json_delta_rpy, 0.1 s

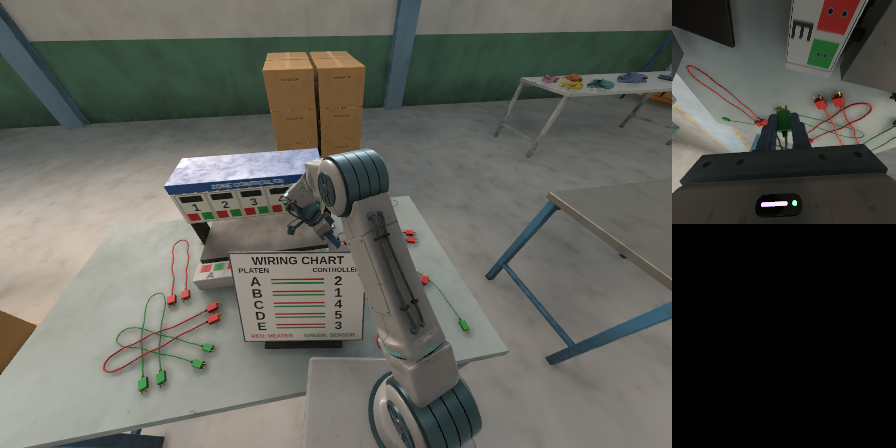R 535 159 151, -7 -54 -84, 90 33 -29, 19. Base. Camera 5 151 765, 71 1 -70, 1 -100 0

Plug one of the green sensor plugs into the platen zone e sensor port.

{"arm": {"position": {"x": 6.5, "y": 19.6, "z": 2.4}, "rotation": {"roll": -1.4, "pitch": -4.9, "yaw": -1.9}, "grip": 0.00}}
